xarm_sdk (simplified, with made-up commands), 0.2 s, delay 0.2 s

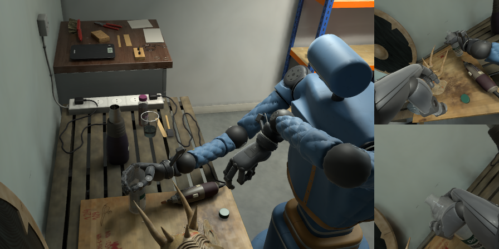R 786 42 123, 58 82 -2, 82 -58 1, 9, tips 17 28 121, 25 60 122, 6 48 122, -13 56 120. L 458 112 173, 0 0 -100, -96 -29 0, 52, tips 17 -12 124, 27 -81 125, 6 -81 125, -13 -40 66. Camera 826 885 961, -20 -79 -58, -98 20 5
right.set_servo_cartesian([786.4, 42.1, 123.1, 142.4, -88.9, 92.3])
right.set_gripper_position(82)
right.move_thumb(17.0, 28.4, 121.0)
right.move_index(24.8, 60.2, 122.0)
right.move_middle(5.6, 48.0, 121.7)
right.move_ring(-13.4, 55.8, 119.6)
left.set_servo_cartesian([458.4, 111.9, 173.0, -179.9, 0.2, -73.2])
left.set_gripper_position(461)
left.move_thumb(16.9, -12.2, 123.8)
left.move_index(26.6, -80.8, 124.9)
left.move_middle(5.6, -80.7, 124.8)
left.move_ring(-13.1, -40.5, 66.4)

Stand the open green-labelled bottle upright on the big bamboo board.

right.set_servo_cartesian([785.9, 42.1, 115.2, 146.6, -88.7, 88.1])
right.set_gripper_position(0)
right.move_thumb(19.9, 53.7, 113.6)
right.move_index(23.7, 50.8, 119.7)
right.move_middle(5.6, 41.3, 119.0)
right.move_ring(-13.5, 55.1, 119.2)
left.set_servo_cartesian([458.4, 111.9, 173.1, -179.9, 0.2, -73.2])
left.move_thumb(17.0, -12.4, 123.9)
left.move_index(26.7, -80.7, 124.9)
left.move_middle(5.6, -80.5, 124.7)
left.move_ring(-13.3, -40.6, 65.9)
